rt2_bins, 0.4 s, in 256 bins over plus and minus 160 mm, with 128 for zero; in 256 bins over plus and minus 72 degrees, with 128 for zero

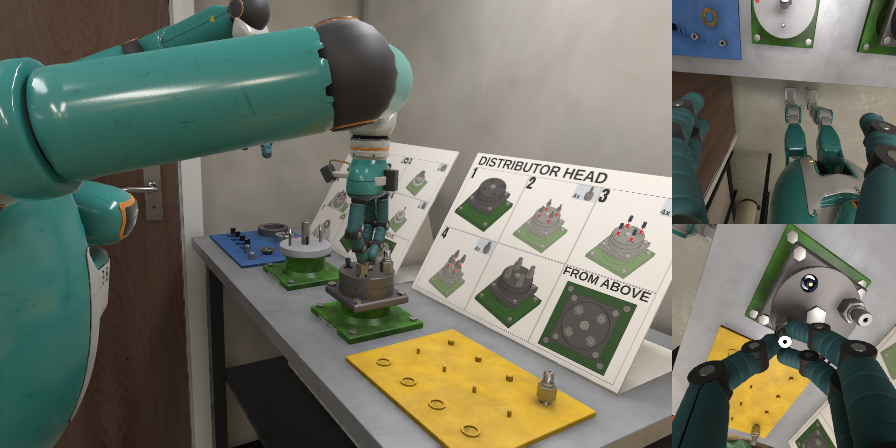R 518 -94 131, 0 1 -100, 85 52 0, 0, tips 0 -10 145, 12 9 147, -12 1 143. L 431 173 275, 0 0 -100, 0 -100 0, 126, tips 0 75 145, 12 -74 147, -12 -74 147. Base. Camera 109 -726 355, 48 85 -23, 87 -49 2

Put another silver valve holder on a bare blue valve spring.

0 123 130 128 127 129 42 255 128 128 128 128 128 128 128 128 128 128 128 128 128 128 128 0 128 128 128 128 128 128 128 128 128 128 128 128
